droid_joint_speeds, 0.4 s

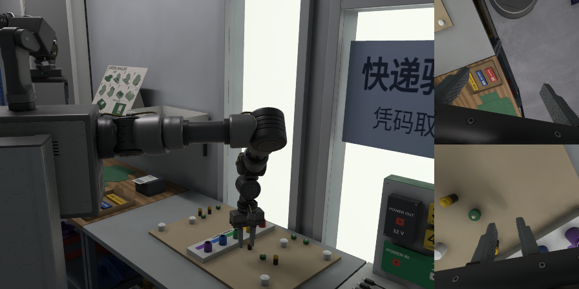R joints 68 108 -109 112 -50 -7 84, 161 -630 80, 0 0 -100, -10 99 0, 30. L joints 159 -5 -137 93 -28 66 -164, 456 28 541, 0 0 -100, 0 100 0, 110. Torso joints 809. Base. Camera -973 -303 737, 95 -19 -25, -19 -98 0

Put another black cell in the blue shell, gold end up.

[-0.10, 0.03, -0.11, -0.62, 0.23, 0.43, -0.50, 0.72, 0.00, 0.00, 0.00, 0.00, 0.00, 0.00, 0.00, 0.00, 0.000, 0.000, 0.000, 0.000]
